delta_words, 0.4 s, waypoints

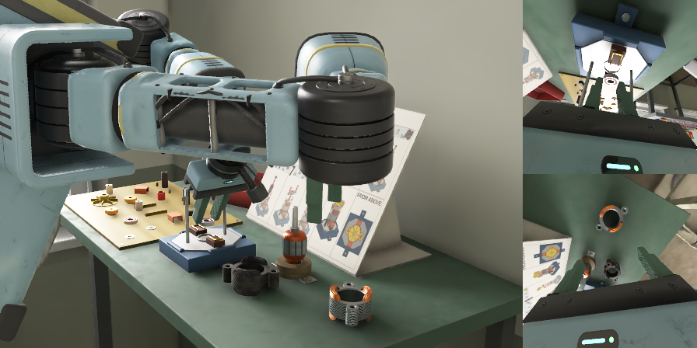R 96 340 1020, 0 100 0, -37 0 -93, 94. L -96 429 1227, -29 86 42, -84 -1 -55, 26. Base. Camera 500, 0 28 96, 100 0 0

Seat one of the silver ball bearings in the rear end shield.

R right 0 L down 17 away 1 tipaway 0 close 10 B500500500
